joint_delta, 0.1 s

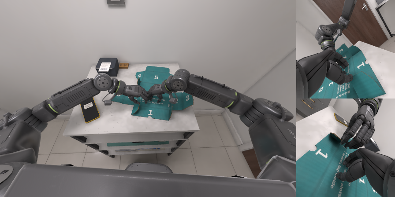R joints 61 36 -74 107 71 -57 -11, 471 -12 874, 6 -1 -100, 24 97 1, 28, tips 18 19 105, 17 58 105, 3 60 105, -10 59 102, -23 62 92. L joints 46 49 -57 114 98 -50 -42, 427 54 910, 2 -34 -94, -7 94 -34, 26, tips 12 -21 104, 18 -60 105, 3 -60 105, -10 -60 102, -23 -62 92. Torso joints 697. Base. Camera 128 5 1358, 58 3 -81, 6 -100 0

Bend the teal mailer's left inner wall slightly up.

R493470493449493516477501t496500499i500500500m500500500l499499501 L504546547472592449427501t500502500i500500500m500500500l500500500 B500500500
